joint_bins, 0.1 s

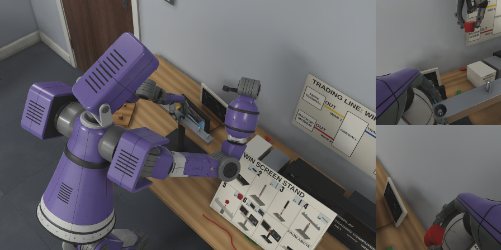R joints 73 39 -8 97 48 -103 3, 561 -317 1102, 0 0 -100, 98 20 0, 30, tips 15 24 124, 24 70 125, 7 70 125, -10 43 56. L joints 77 19 -62 121 35 -85 73, 432 -101 1006, -8 -38 -92, -97 25 -2, 26, tips 15 -26 124, 21 -68 125, 4 -68 125, -12 -67 121. Torso joints 458. Base. Camera -533 -695 2320, 55 32 -77, 54 -84 3

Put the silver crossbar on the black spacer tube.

128 128 128 128 128 128 128 40 128 128 128 128 128 128 128 128 128 128 128 128 126 129 127 127 126 130 128 31 128 128 128 128 128 128 128 128 128 128 128 128 128 128 128 128
